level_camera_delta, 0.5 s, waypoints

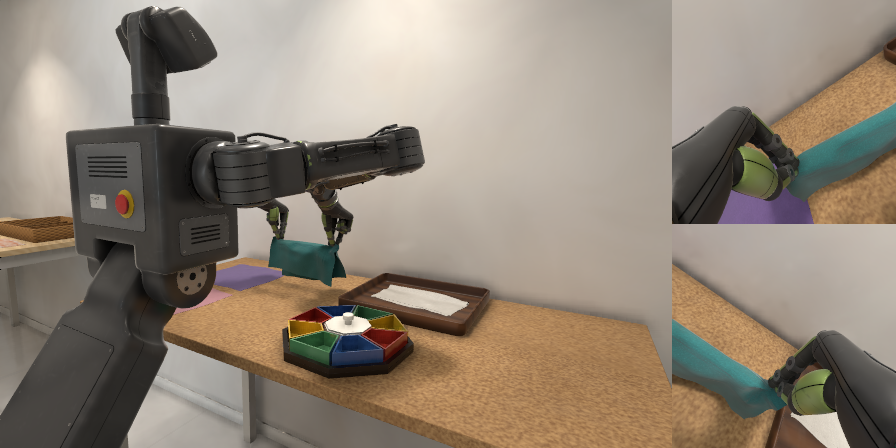R -9 224 1161, -2 100 7, 52 -5 86, 0, tips 14 48 122, 24 49 125, 6 57 124, -10 43 56, -22 42 51. L -178 223 1267, 9 100 0, -53 4 -84, 0, tips 17 -37 123, 23 -44 124, 6 -46 125, -10 -43 56, -22 -41 51. Base. Camera 386, 0 14 99, 100 -1 0

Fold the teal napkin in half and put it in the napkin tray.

R496492492500500500500t505526485i493482491m499486493r500500500l500500500 L495493493501499500500t503469485i495513492m498516489r500500500l501501501 B500500500
